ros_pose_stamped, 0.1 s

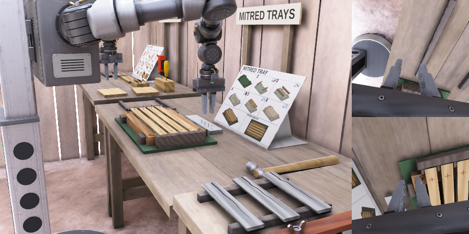R 510 -239 130, 0 -1 -100, -99 13 0, 18. L 351 405 181, 0 -1 -100, 100 -1 0, 32. Base. Camera -176 -1259 434, 46 85 -26, 88 -47 0
right_pose: {position: {x: 0.5102, y: -0.2388, z: 0.1302}, orientation: {x: 0.660, y: -0.751, z: 0.002, w: 0.004}}
right_gripper: {position: 0.0180}
left_pose: {position: {x: 0.3509, y: 0.4047, z: 0.1810}, orientation: {x: 0.709, y: 0.705, z: -0.003, w: 0.003}}
left_gripper: {position: 0.0318}
base: {forward: 0.0000, left: 0.0000, turn_left: 0.000}

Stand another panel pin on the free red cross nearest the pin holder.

right_pose: {position: {x: 0.5471, y: -0.1977, z: 0.1180}, orientation: {x: 0.662, y: -0.749, z: 0.001, w: 0.004}}
left_pose: {position: {x: 0.3486, y: 0.4257, z: 0.1859}, orientation: {x: 0.706, y: 0.708, z: 0.002, w: 0.001}}
base: {forward: -0.0001, left: 0.0000, turn_left: 0.000}
